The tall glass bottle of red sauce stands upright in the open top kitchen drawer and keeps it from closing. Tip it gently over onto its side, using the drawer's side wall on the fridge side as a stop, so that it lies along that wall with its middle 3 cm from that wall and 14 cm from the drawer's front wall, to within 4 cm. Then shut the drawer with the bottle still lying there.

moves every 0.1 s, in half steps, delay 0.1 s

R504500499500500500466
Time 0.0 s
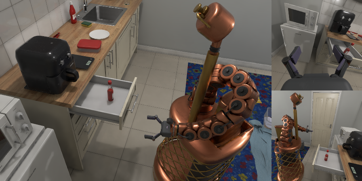C542 R522718423402507518515473595096e632675418

R510494499491506499500
R521486499477514495500
R535474498461524493500
R549466499449534489500
R557460499442540487500
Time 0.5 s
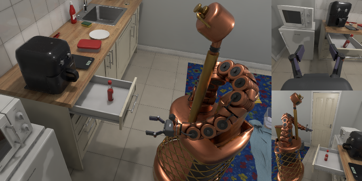C542 R527714423405516528527492596074e630664419

R562454495440542486500
R566452495440544486500
R569450492440544486500
R575448490440544486500e491428541
R583448489440544487500e516444539
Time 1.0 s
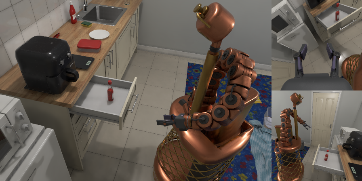C542 R544701422424550542562534571062e624635431

R591446487439544490500e521448546
R594448490440542492500e523450551
R598448495444542492500e527454556
R605446496442540493500e530456566
R607448497442540493500e543466572
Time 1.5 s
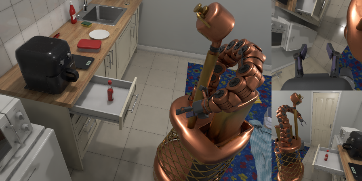C542 R568686420445577532583552518062e635621446

R611446502443540495500e549472578
R612446504443538495500e549474584
R612444509445536494500
R609442518444534492500
R608442527446534492500
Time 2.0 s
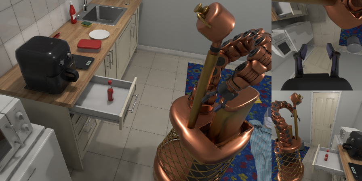C542 R597671421455589503582543463062e652615469

R599444545449532489500
R587448560452532485500
R565458585460530478500
R534472607469530473500e510498622
R505488619481528471500e492494613
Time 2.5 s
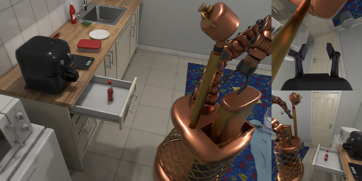C542 R620657438464590475570509430062e668616501

R488500626492526471500e478490599
R467510620499526475500e466486582
R446518611503524480500e452486568
R434520600507522483500e444486558
R426522590508522487500e437490548
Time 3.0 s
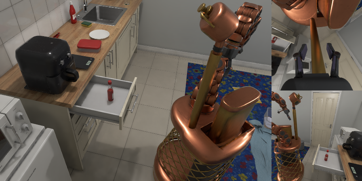C542 R612657469480595475553489416062e661614528

R417526583509522488500e431494538
R407530574509524490500e427500526
R401532567509524495500e426502518
R397536556509524497500
R396538548508524499500
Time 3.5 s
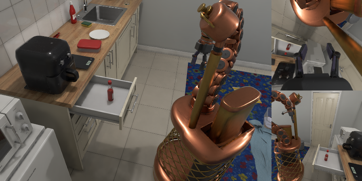C542 R588664488485597482535488407062e641614539

R399542538508524499500
R405542536509522501500
R410542532510522503500e436500476
R413542531510522503500
R420544533510520503500
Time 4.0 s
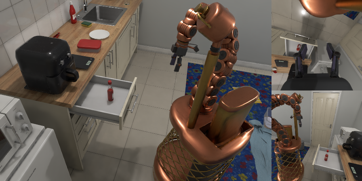C542 R560674498486599491516493401062e624614536

R425546533510518503500
R418550538510516503500
R417554541510514503500
R417556541510512505500e407514484
R420558544510510505500
